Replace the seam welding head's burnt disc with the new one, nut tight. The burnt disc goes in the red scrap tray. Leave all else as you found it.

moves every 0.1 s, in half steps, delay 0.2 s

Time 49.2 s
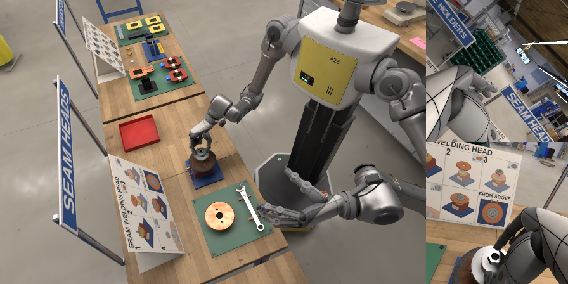C553 R472740419504593462401500489022t514524634i517575635m507548568r489546560e536743503 L532647322423503563563494577104t509510633i525388635m507387635r489387631e664686327

R468520597t501520495i502480494e505494584
R471524596t501520495e511492582
R473526593t501520495
R473534584500500500500t501520495
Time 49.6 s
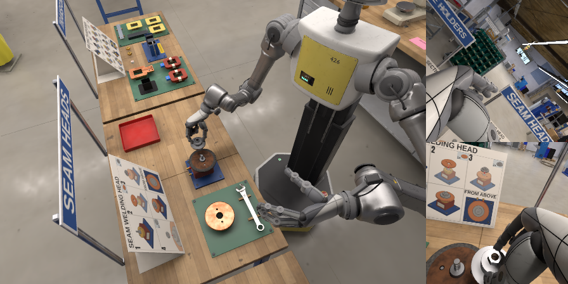C553 R467741436504593463401500488022t514524634i517575635m507548568r489546560e537742516 L532647322423504563563494577104t509510633i525388635m507387635r489387631e664686327

R477550572t501520495
R483562555t501520495
R489568535t501520495
R496568519t501520495
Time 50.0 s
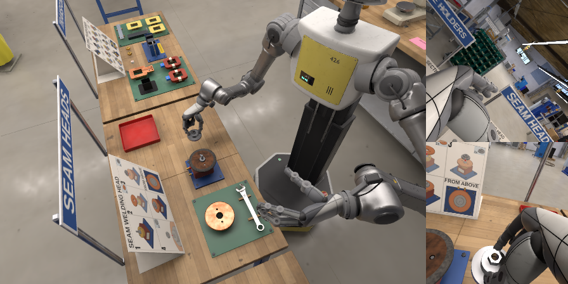C553 R461749453505593463401500488022t514523634i517575635m507548568r489546560e542741531 L532647322423504563563494577104t509510633i525388635m507387635r489387631e664686326

R501564507t501520495
R502556501t501520495
R502548501t501520495
R502540501t501520495
